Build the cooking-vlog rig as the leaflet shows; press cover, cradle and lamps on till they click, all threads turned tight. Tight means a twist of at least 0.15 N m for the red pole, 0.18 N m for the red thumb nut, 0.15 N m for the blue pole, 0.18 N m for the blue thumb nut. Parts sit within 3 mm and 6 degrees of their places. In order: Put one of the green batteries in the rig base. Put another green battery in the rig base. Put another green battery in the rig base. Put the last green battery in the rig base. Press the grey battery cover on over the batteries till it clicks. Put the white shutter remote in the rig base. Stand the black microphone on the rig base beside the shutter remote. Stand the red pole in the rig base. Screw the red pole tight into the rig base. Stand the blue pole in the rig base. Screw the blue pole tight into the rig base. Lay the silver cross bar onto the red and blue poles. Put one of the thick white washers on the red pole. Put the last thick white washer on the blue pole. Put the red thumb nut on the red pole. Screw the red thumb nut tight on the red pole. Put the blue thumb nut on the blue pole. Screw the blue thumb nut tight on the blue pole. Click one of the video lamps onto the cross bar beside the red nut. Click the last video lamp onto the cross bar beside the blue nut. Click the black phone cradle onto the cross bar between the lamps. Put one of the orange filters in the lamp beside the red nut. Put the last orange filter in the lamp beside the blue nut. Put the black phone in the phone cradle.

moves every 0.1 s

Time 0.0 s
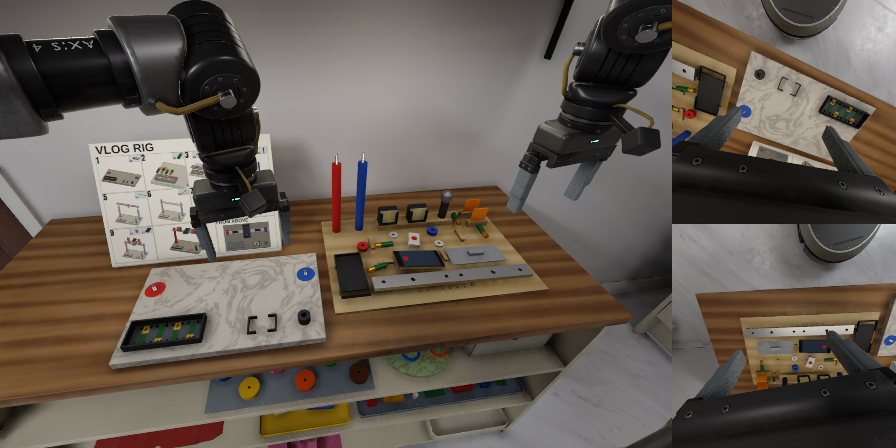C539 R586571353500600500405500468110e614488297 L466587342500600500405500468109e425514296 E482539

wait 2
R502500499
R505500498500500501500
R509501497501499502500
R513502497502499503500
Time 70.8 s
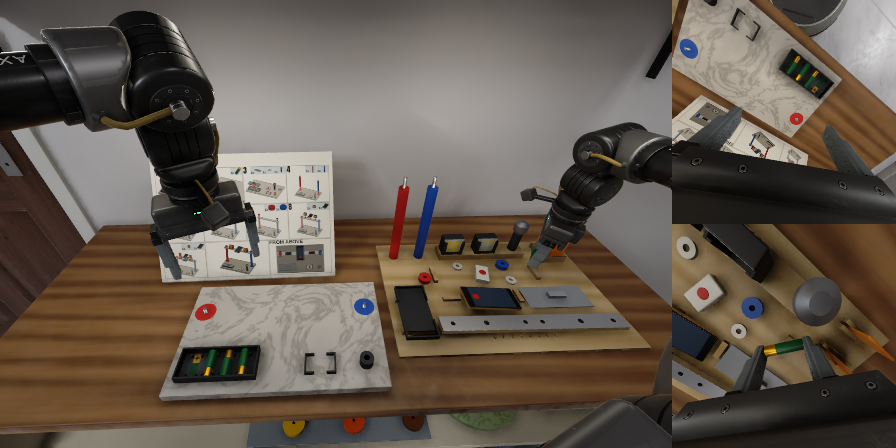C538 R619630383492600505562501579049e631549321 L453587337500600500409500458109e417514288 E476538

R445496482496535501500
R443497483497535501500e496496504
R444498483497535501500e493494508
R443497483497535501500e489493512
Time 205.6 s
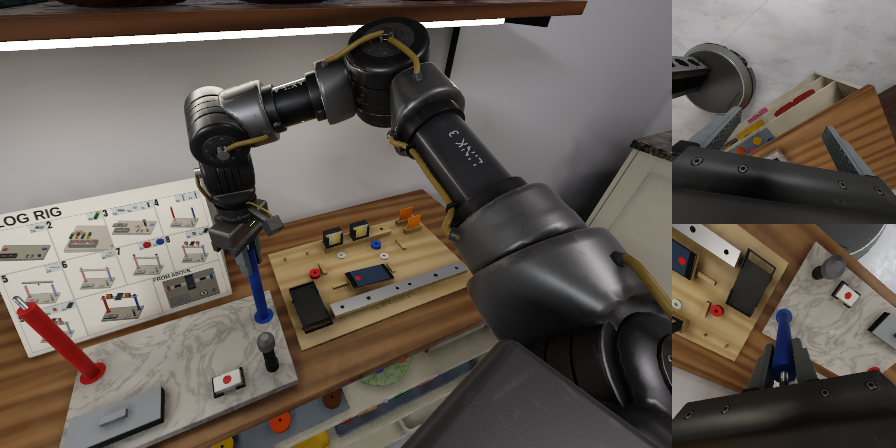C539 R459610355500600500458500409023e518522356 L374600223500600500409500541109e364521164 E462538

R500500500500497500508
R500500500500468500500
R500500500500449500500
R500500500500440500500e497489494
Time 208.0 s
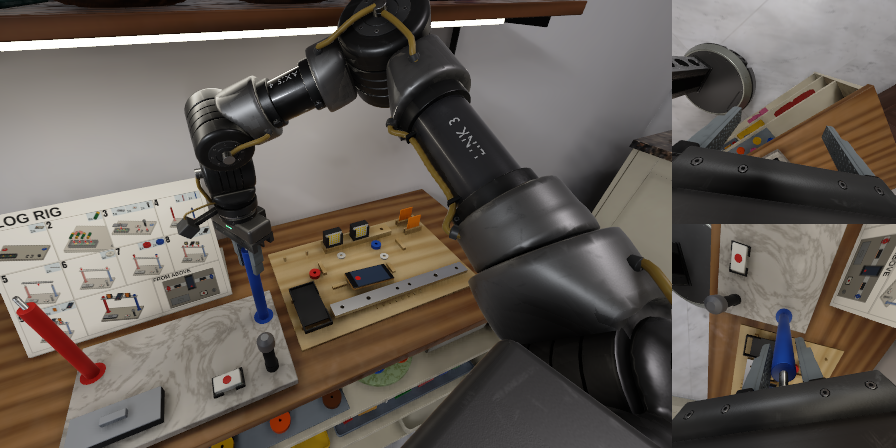C539 R459610355500600500421500561031e516514352 L374600223500600500409500541109e364521164 E462538

R500500500500450500500
R500500500500473500488
R500500499500503500500
R500500500500532500500
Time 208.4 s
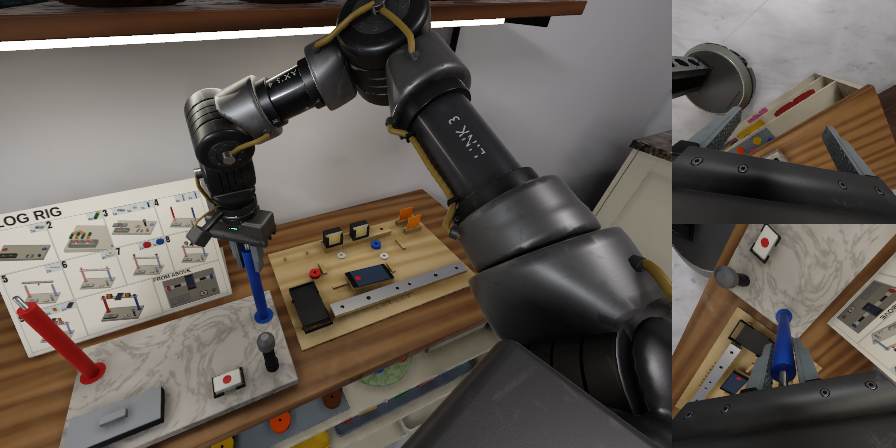C539 R459610355500600500405500530024e516514351 L374600223500600500409500541109e364521164 E462538

R501500500500551500500
R500500500500560500500
R500500500500563500500
R500500500500564500495
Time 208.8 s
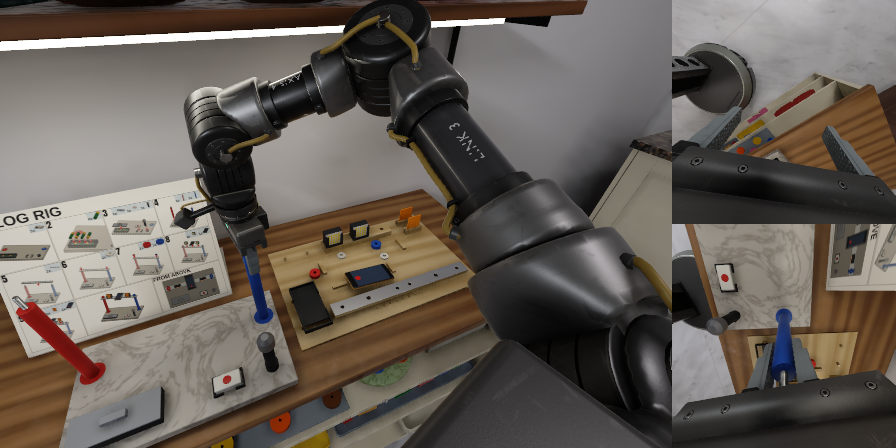C539 R459610355500600500453500588024e517518354 L374600223500600500409500541109e364521164 E462538

R500500500500564500500
R500500500500556500500
R500500500500540500500
R500500500500527500500
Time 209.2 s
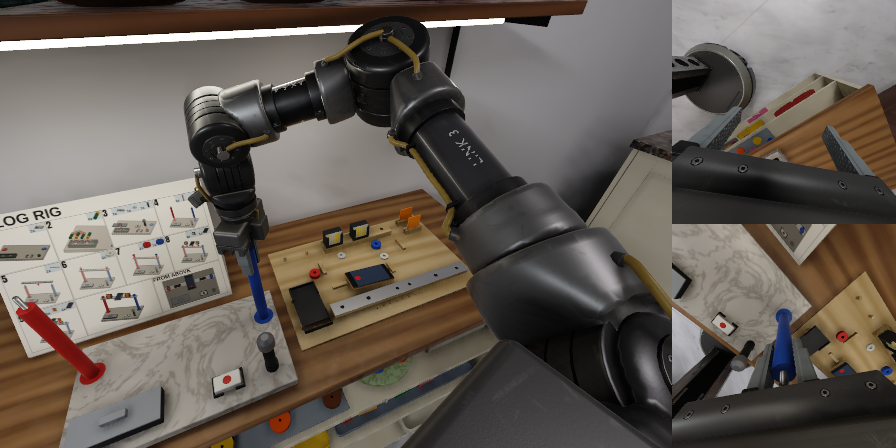C539 R459610355500600500517500599023e518522356 L374600223500600500409500541109e364521164 E462538

R500500500500522500500
R500500500500521500500e501499500
R500500500500521500500e499493497
R500500500500529500500
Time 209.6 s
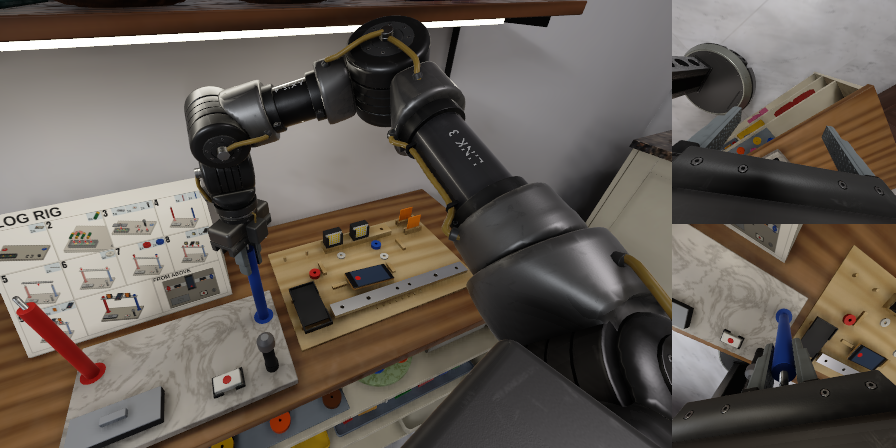C539 R459610355500600500544500590023e518522356 L374600223500600500409500541109e364521164 E462538

R500500500500544500500e500500500
R500500500500556500500e500498499
R500500500500562500500
R500500500500562500500e500500500
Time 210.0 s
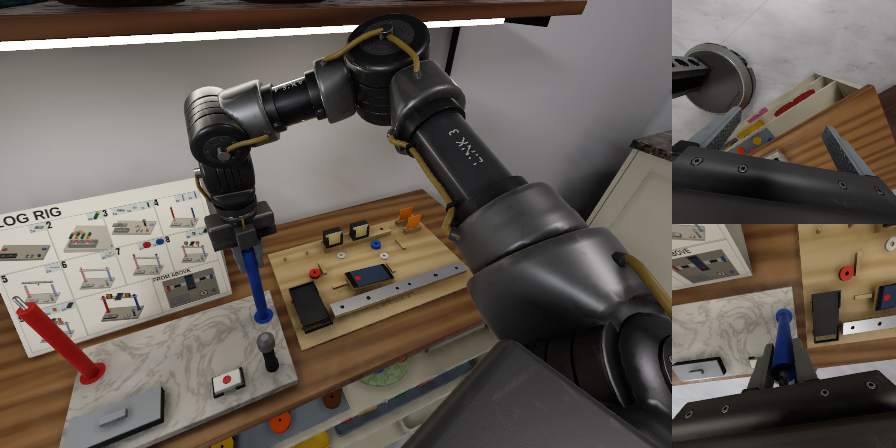C539 R459610355500600500588500547023e517522356 L374600223500600500409500541109e364521164 E462538

R500500500500563500500e500499500
R500500500500563500500
R500500500500564500500e499498499
R500500500500564500500
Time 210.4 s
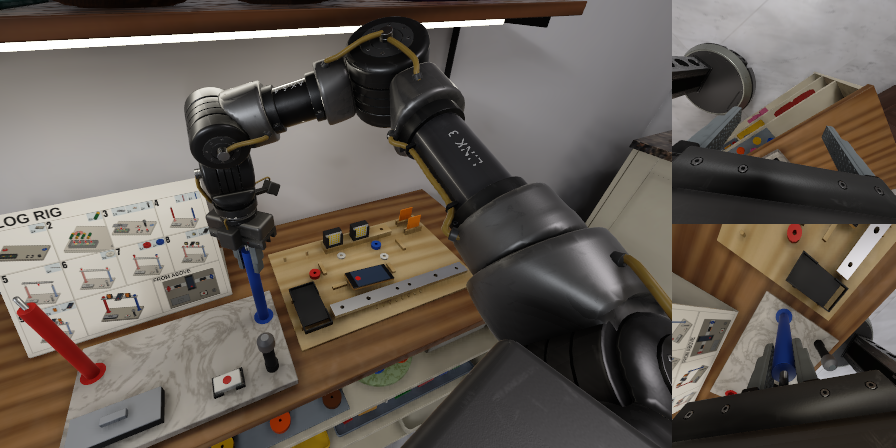C539 R459611355500600500590500457023e517522356 L374600223500600500409500541109e364521164 E462538

R500500500500563500500e500499499
R500500500500563500500e500499499
R500500500500563500500
R500500500500564500500e499500500
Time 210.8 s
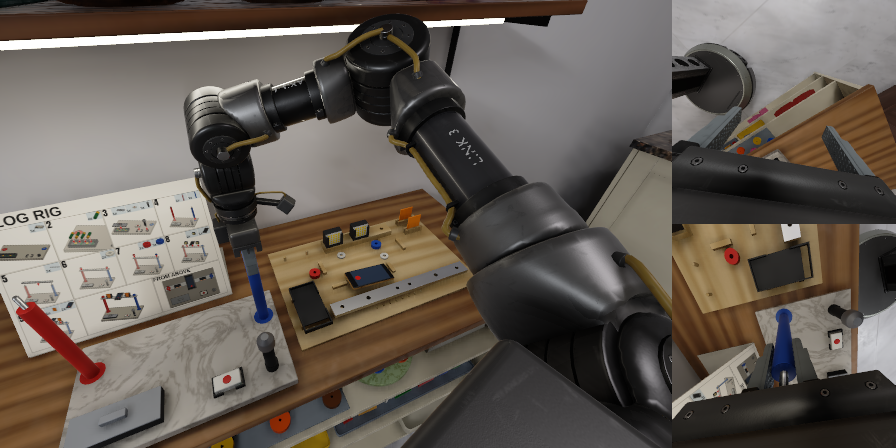C539 R459610355500600500530500405023e518522356 L374600223500600500409500541109e364521164 E462538

R500500500500564500500e500500500
R500500500500483500500e500500500
hold
hold
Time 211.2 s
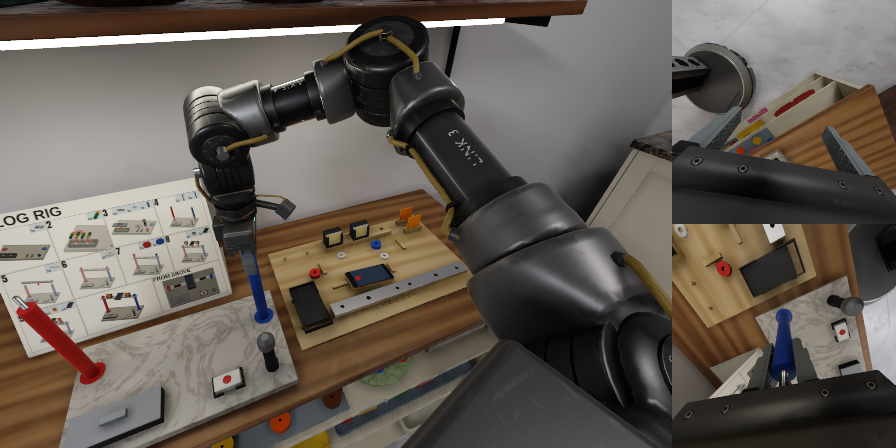C539 R459610355500600500522500402024e517522356 L374600223500600500409500541109e364521164 E462538

hold
hold
R500500500500515500504
R500500500500527500500e500496498
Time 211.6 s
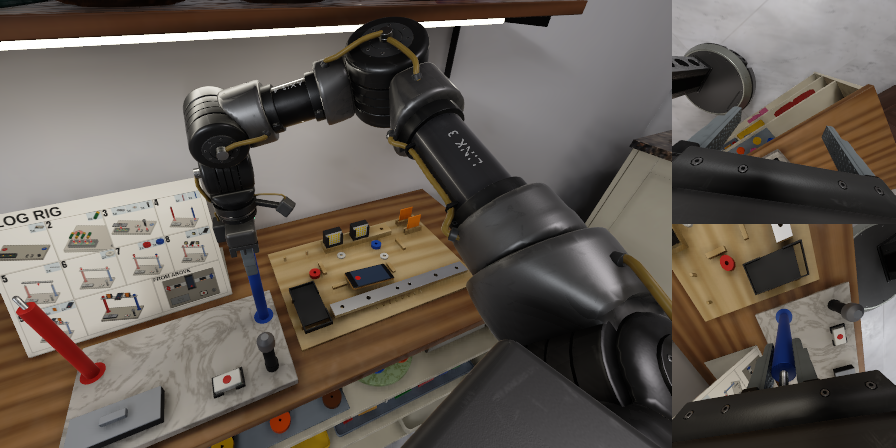C539 R459610355500600500524500403023e517522356 L374600223500600500409500541109e364521164 E462538

R500500500500525500500
hold
hold
hold
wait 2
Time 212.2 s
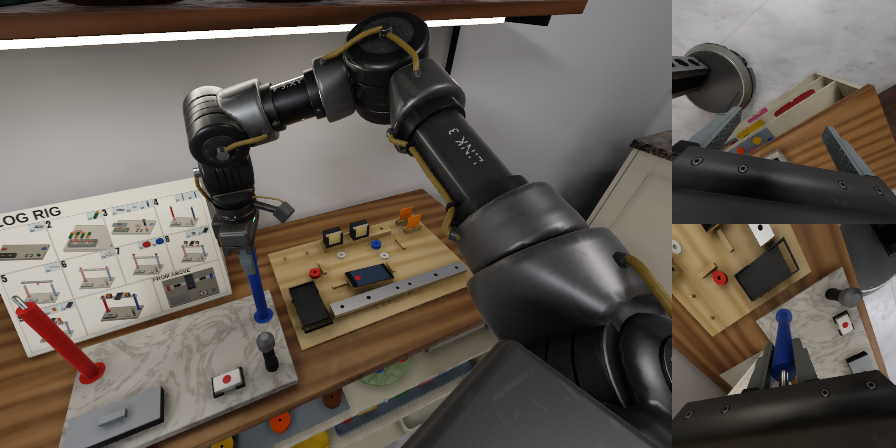C539 R459610355500600500509500400023e517521355 L374599223500600500409500541109e364521164 E462538

R500500500500507500500
R500500500500513500500
R500500500500512500500
hold
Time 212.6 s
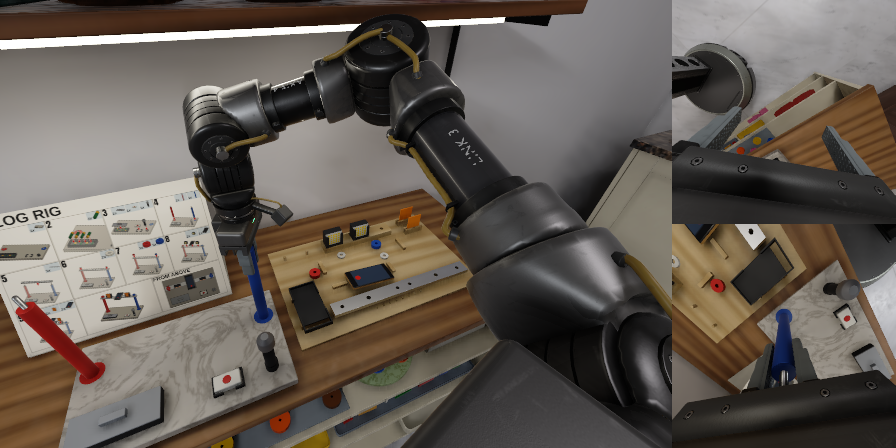C539 R459610355500600500498500400023e517522356 L374599223500600500409500541109e364521164 E462538

R500500500500502500500
hold
hold
R500500500500501500515
hold
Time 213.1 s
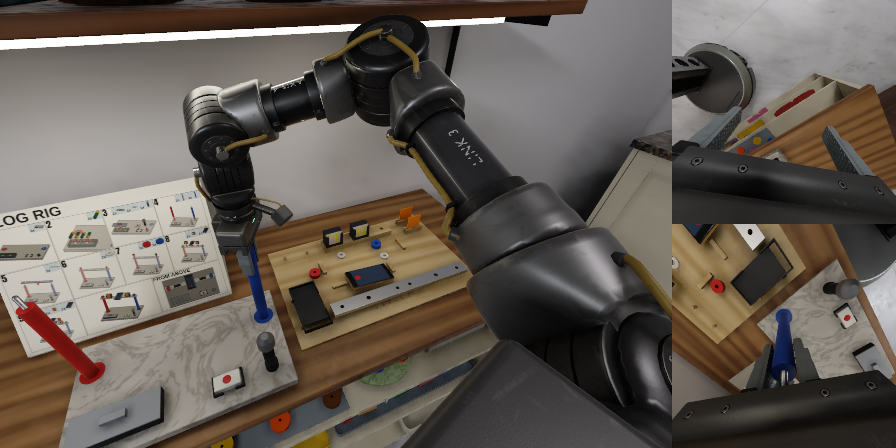C539 R459610355500600500497500400033e517522356 L374599223500600500409500541109e364521164 E462538

hold
hold
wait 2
R510498500
R521497499e520494505
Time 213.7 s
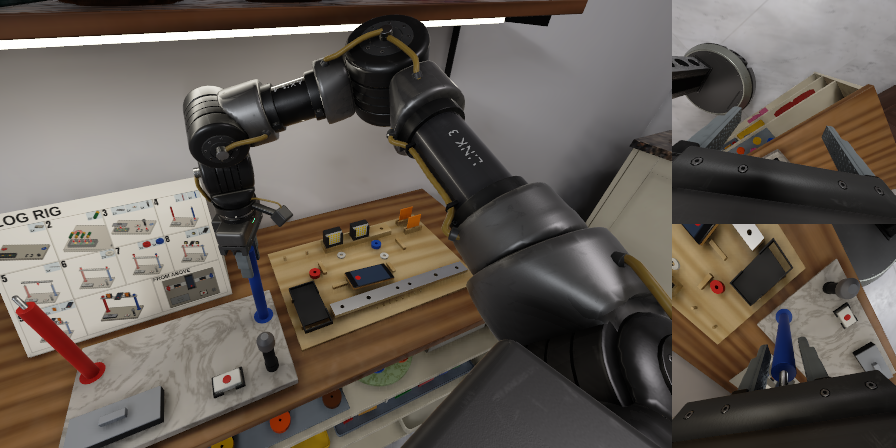C539 R459610355500600500497500400038e518522356 L374599223500600500409500541109e364521164 E462538

R533498500e531494508
R539501502500498500500e536497509
R544510507500496500500e541504511
R547518511500493500500
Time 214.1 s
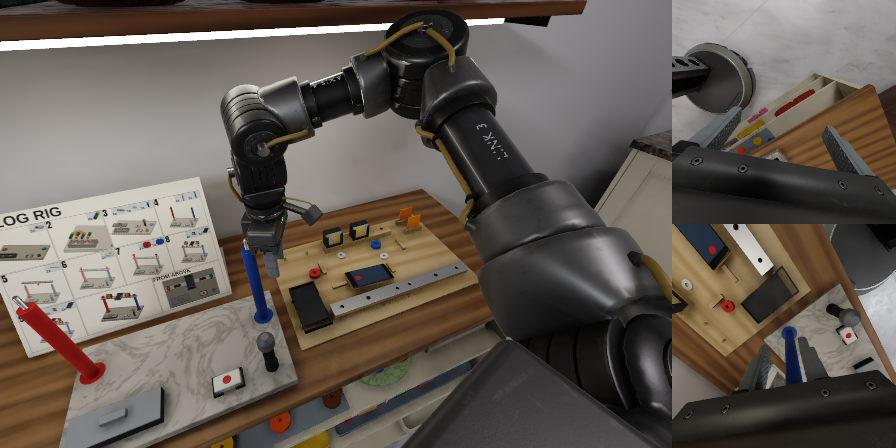C539 R473611356500600500499500400038e531521359 L374600223500600500409500541109e364521164 E462538

R549524514499492500500
R550524515499491501500
R551524515500491501500
R551523515500491501500
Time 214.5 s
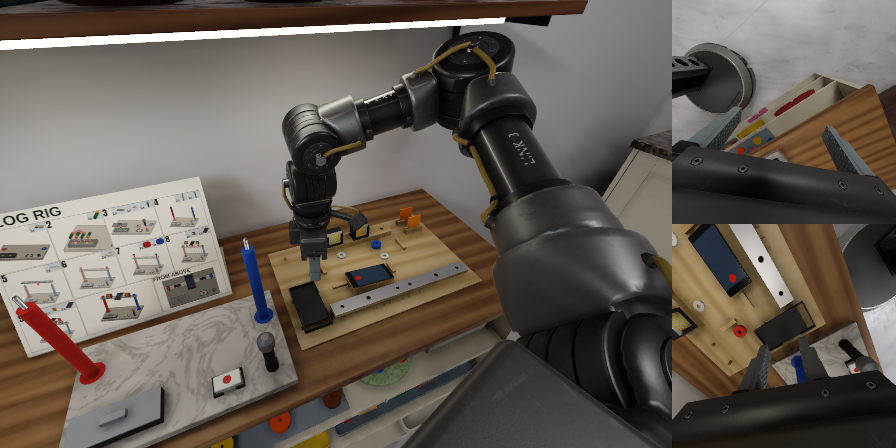C539 R492620361499600500510500401038e550527363 L374599223500600500409500541109e364521164 E462538

R551524514500492500500e547515501
R550524514500492500500
R550524515500491500500
R551524515500491500500
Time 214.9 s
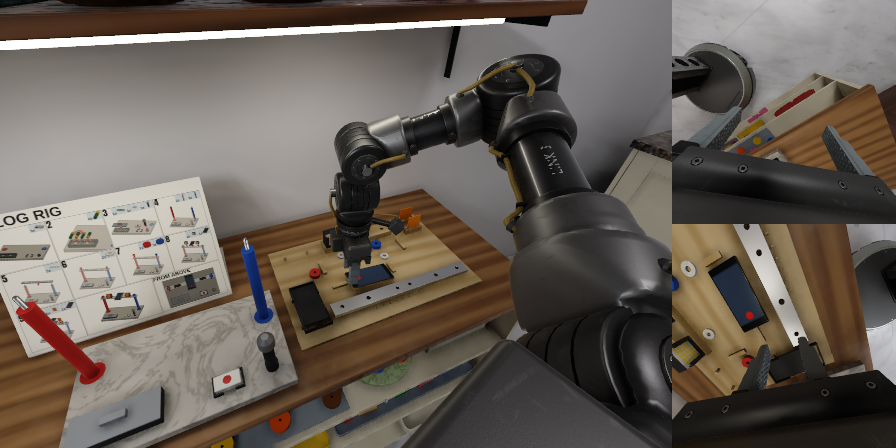C539 R511629367498600499521500402038e568534363 L374600223500600500409500541109e364521164 E462538

R551524515500491500500e548527492
R550524514500492500500e546526490
R550524515501492501500
R548523514501492501500e540522485
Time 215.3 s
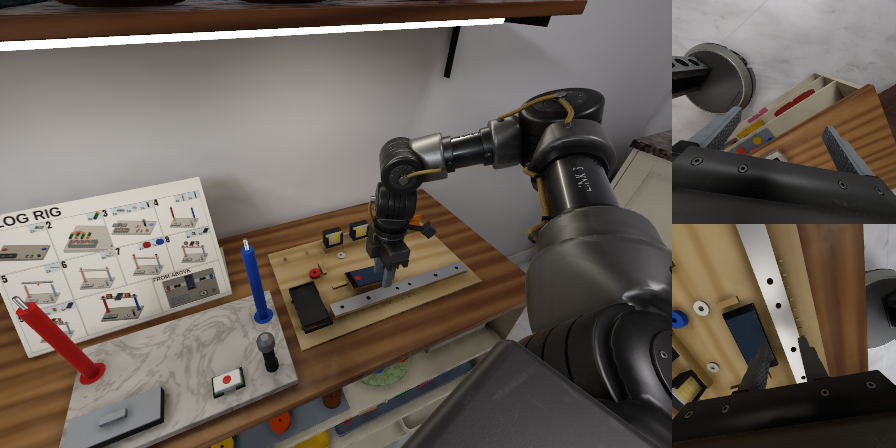C539 R530638373498600499532500405038e585544360 L374600223500600500409500541109e364521164 E462538

R542520512500493500500e534521486
R532514509500495500500e523514489
R517508505500497500500
R507503502
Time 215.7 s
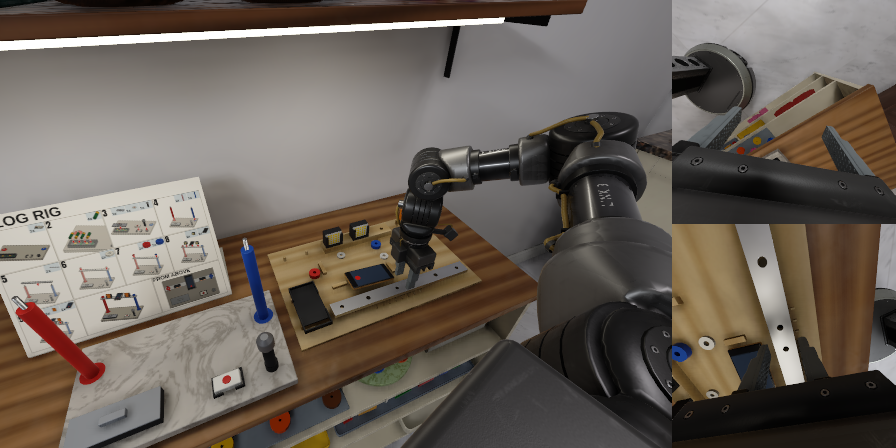C539 R544645377497600499539500408038e596549355 L374600223500600500409500541109e364521164 E462538

hold
hold
hold
R499509500501500500510
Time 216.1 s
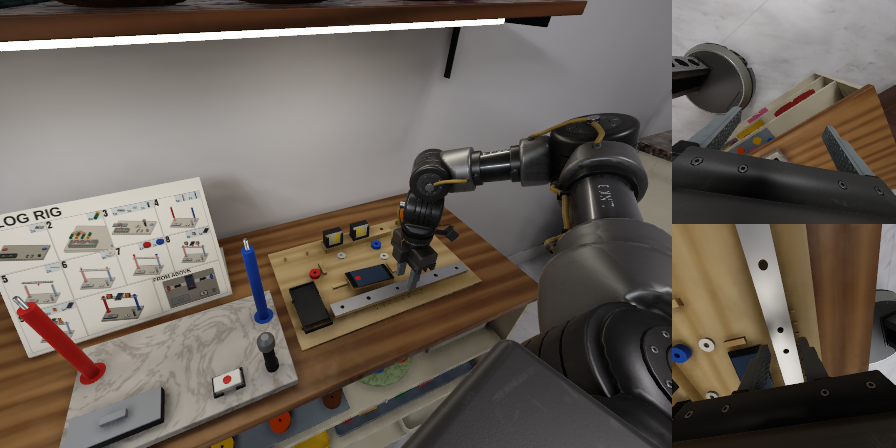C539 R544645377497600499540500408038e596549355 L374600223500600500409500541109e364521164 E462538

R498518500e498513502
R499521500e495512503
R499516501e498510502
Re498503501
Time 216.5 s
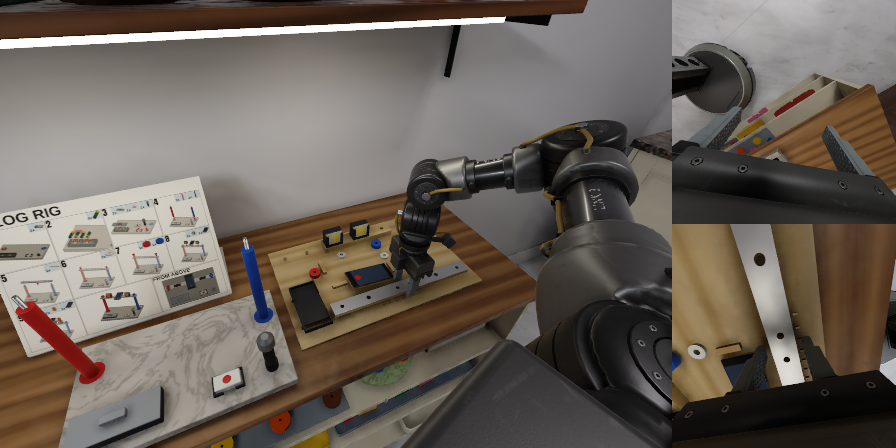C539 R543651377498600500540501408048e594553356 L374599223500600500409500541109e364521164 E462538

R500504499
hold
R500500499500500500460
R501500500500500500460
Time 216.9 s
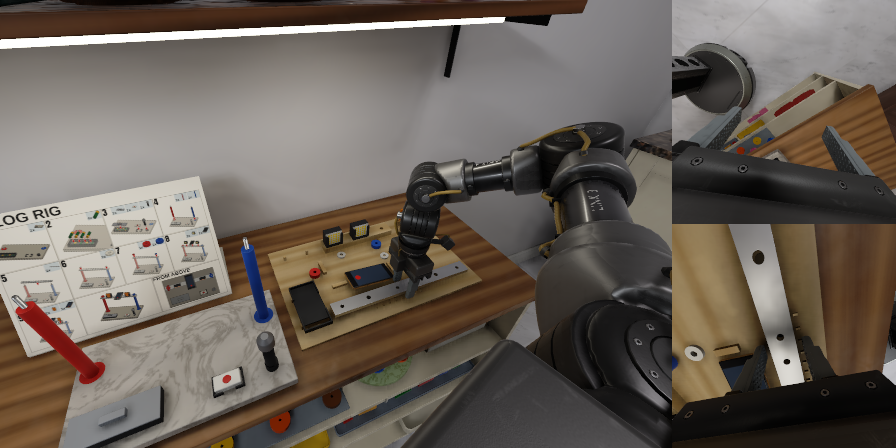C539 R543651377497600500540501408048e594553356 L374599223500600500409500541109e364521164 E462538

R501500500500500500460
R500500500500500500466
R500500500
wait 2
R500491500
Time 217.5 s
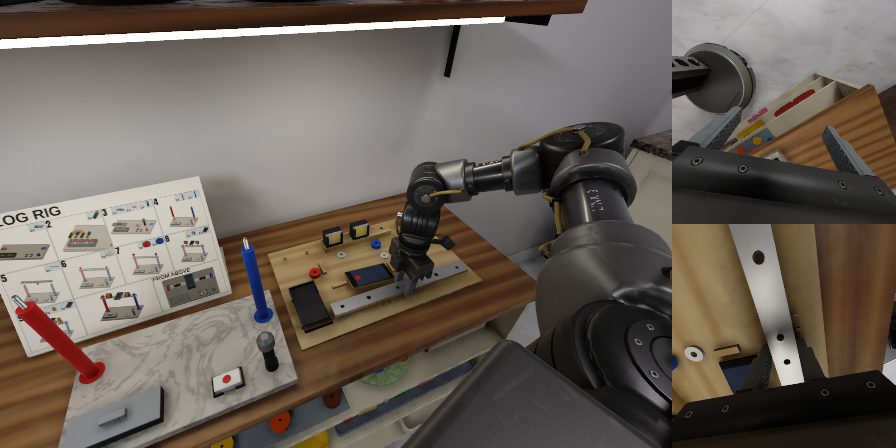C539 R543651377497600500540501408034e594553356 L374599223500600500409500541109e364521164 E462538

R498482499
R490471495
R480466489
R468463483
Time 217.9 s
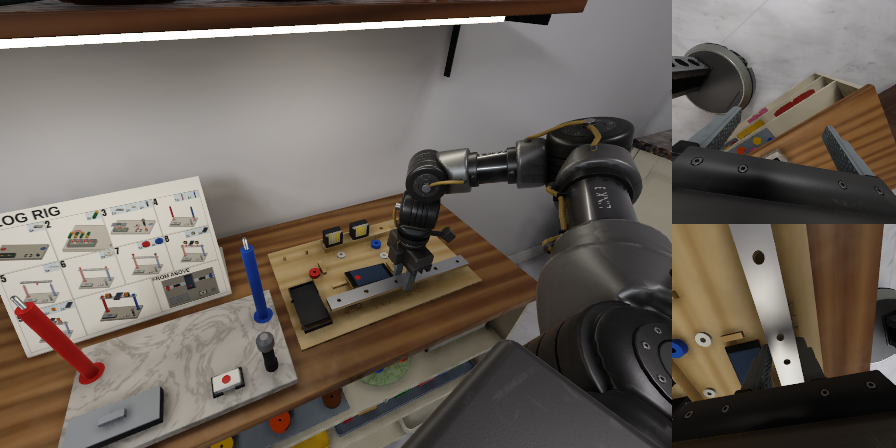C539 R540643375497600500539501408034e594550356 L374599223500600500409500541109e364521164 E462538

R460465479e476480511
R456466476e468478513
R455466475e464472512
R456466476499499501500e462468509
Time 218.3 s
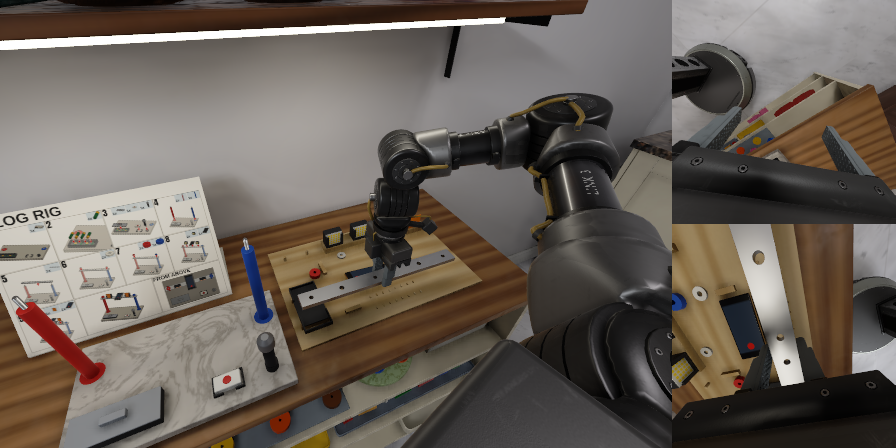C539 R525630366498600500539501408034e583543360 L374600223500600500409500541109e364521164 E462538

R456466476
R456465476e458466504
R456466476e456465501
R455466477e455464498
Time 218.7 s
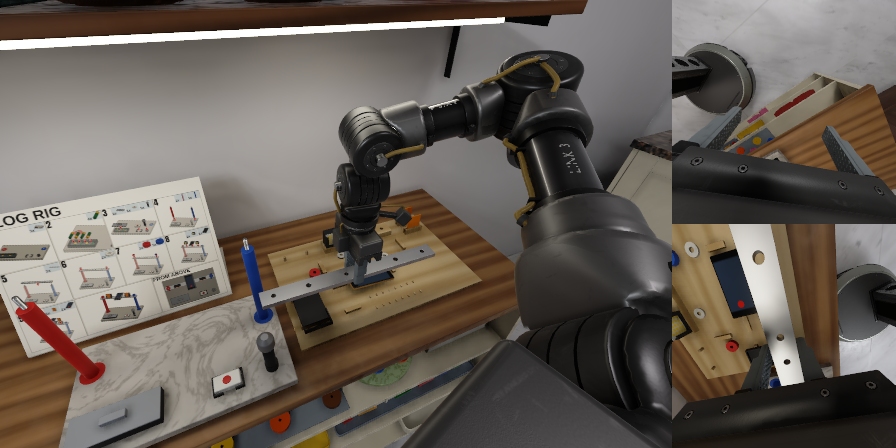C539 R508617357497600499540501408034e568529362 L374599223500600500409500541109e364521164 E462538

R455466477499500500500
R454466479
R454467480e455473491
R454467481500500500500e455466485
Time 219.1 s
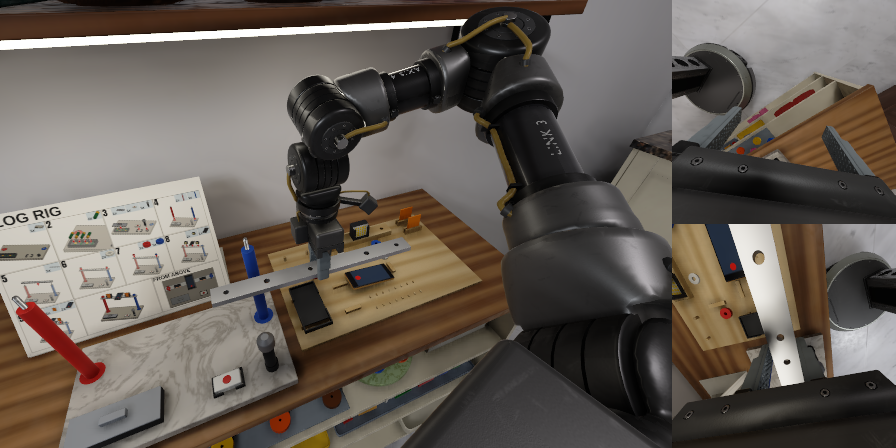C539 R491605349497600499539500408034e550518360 L374599223500600500409500541109e364521164 E462538

R454467481e454465481
R453466481501499499500e455469479
R452467481e455476479
R452470482e455481478
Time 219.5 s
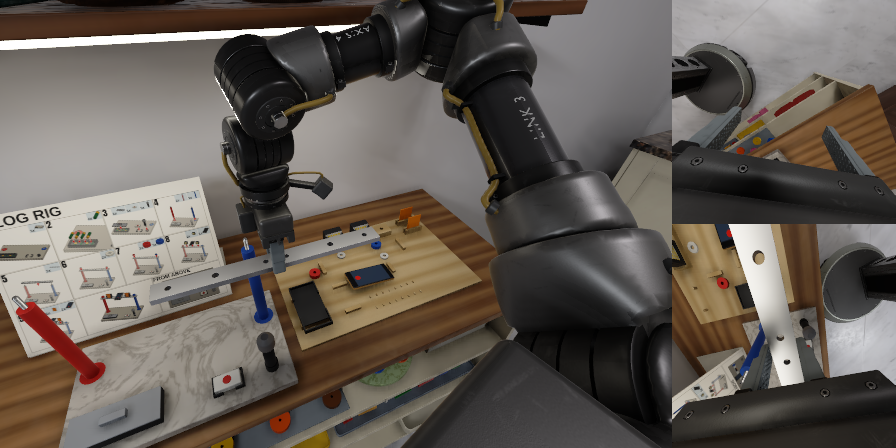C539 R475594343499600499540500408034e533507353 L374600223500600500409500541109e364521164 E462538

R449473485500500500500e455484477
R446481488e451490476
R443488492e447496474
R441497497e445503474
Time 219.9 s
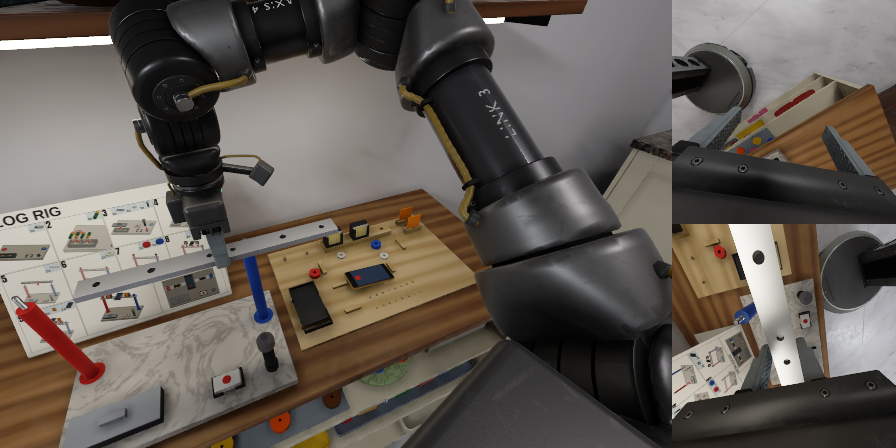C539 R455585337499600499540499408034e514502343 L374599223500600500409500541109e364521164 E462538

R442504501501500500500e445509473
R442508504e443514470
R444509505501500500500e444517466
R451508505
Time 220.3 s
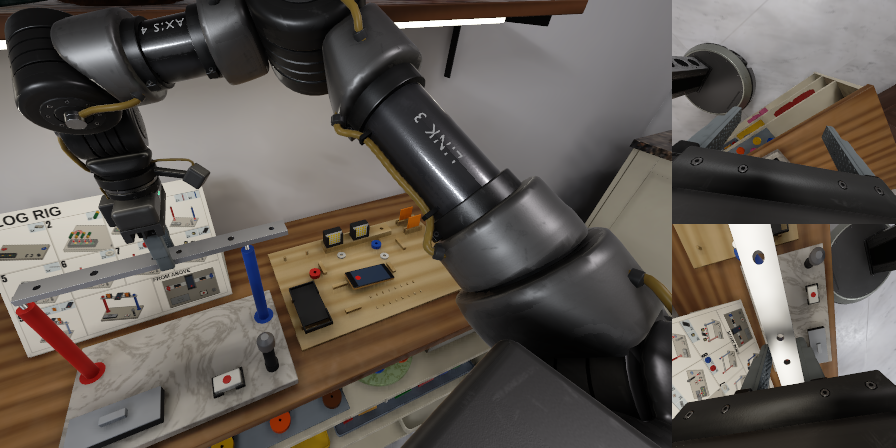C539 R433587337500600499540499408034e493507331 L374599223500600500409500541109e364521164 E462538

R461506503
R478503502
R492500502
hold
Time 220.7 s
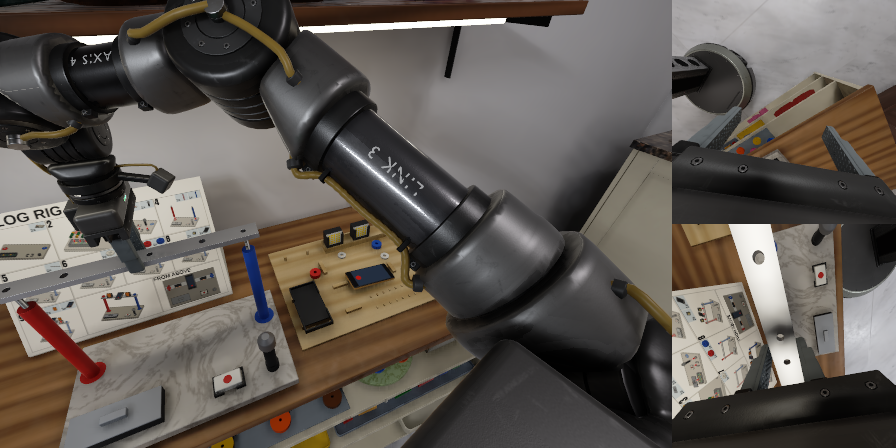C539 R420589338500600500540500408034e483511324 L374600223500600500409500541109e364521164 E462538

hold
hold
hold
hold
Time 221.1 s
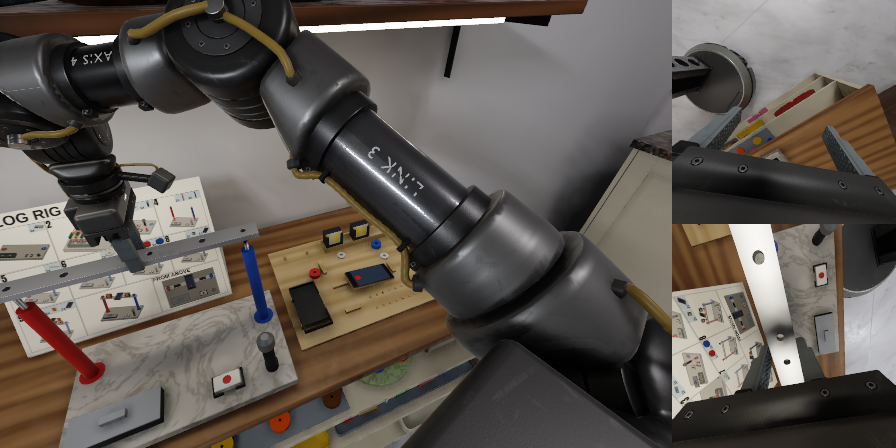C539 R420589338500600500540500408034e482512323 L374599223500600500409500541109e364521164 E462538

R501499499
R500500499
R500503499
R499504500501500500500
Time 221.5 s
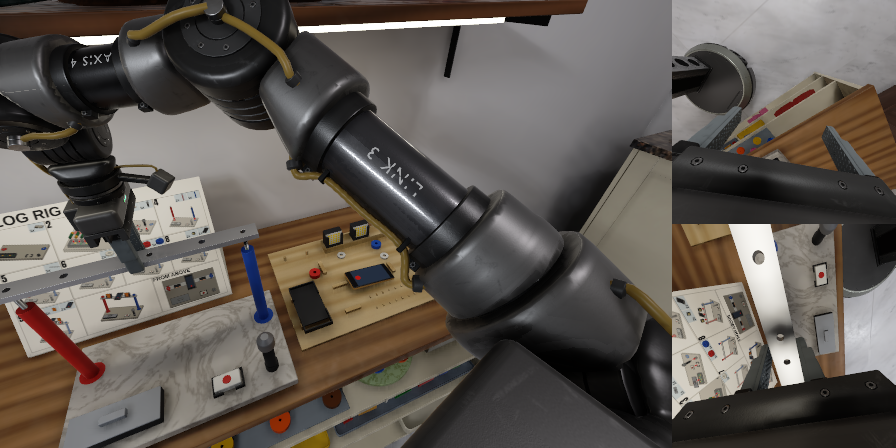C539 R420590338500600500540500408034e482512324 L374599223500600500409500541109e364521164 E462538

R500505500
R500504500
R501505499
R500506499
